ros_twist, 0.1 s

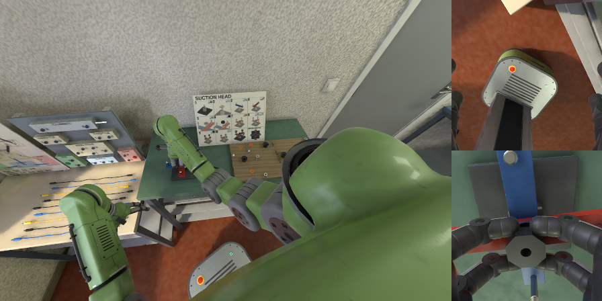R 588 -106 77, 0 0 -100, 86 -51 0, 8, tips 18 -13 130, 18 11 130, -18 11 129, -18 -10 129. L 435 190 70, 0 0 -100, 48 -88 0, 126, tips 18 74 147, 18 -74 147, -18 -74 147, -18 74 147. Base. Head -35 52. Camera 96 -44 732, 51 -36 -79, -57 -82 0

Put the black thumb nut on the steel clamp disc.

right_twist: {linear: {x: 0.000, y: 0.000, z: 0.000}, angular: {x: 0.00, y: 0.00, z: 0.09}}
right_gripper: {position: 0.007}
right_thumb: {thumb_x: 0.000, thumb_y: -0.030, thumb_z: 0.010}
right_index: {index_x: 0.000, index_y: 0.050, index_z: 0.020}
right_middle: {middle_x: 0.000, middle_y: 0.041, middle_z: 0.031}
right_ring: {ring_x: 0.000, ring_y: -0.051, ring_z: 0.021}
left_twist: {linear: {x: 0.000, y: 0.000, z: 0.000}, angular: {x: 0.00, y: 0.00, z: 0.00}}
left_gripper: {position: 0.126}
left_thumb: {thumb_x: 0.000, thumb_y: 0.000, thumb_z: 0.000}
left_index: {index_x: 0.000, index_y: 0.000, index_z: 0.000}
left_middle: {middle_x: 0.000, middle_y: 0.000, middle_z: 0.000}
left_ring: {ring_x: 0.000, ring_y: 0.000, ring_z: 0.000}
cmd_vel: {linear: {x: 0.000, y: 0.000}, angular: {z: 0.00}}
head: {pan: 0.00, tilt: 0.00}
